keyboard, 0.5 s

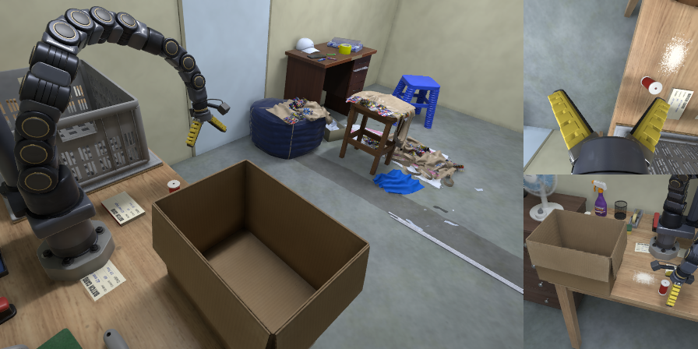R -138 489 814, 19 97 -16, -66 0 -75, 88. Camera 671, 3 60 80, 100 -5 0

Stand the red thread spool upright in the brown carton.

> a6 f4 x1
